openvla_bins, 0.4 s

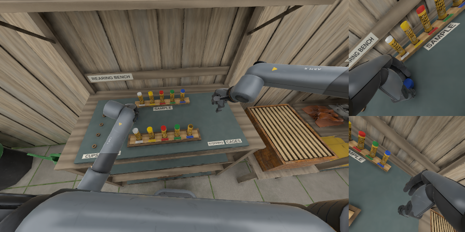R 219 -52 604, -1 60 80, -4 -80 60, 38, tips 17 19 124, 26 74 125, 6 74 125, -13 40 66. L -244 7 724, 0 60 80, 2 80 -60, 35, tips 17 -21 123, 26 -72 125, 6 -72 124, -13 -40 67. Base. Head 3 53. Camera 621, 0 -60 -80

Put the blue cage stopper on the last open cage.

128 128 128 128 128 128 101 128 128 128 128 128 128 128 128 128 128 128 128 128 128 128 128 128 128 65 128 124 128 127 133 128 128 132 128 128 128 128 128 128 128 128 128
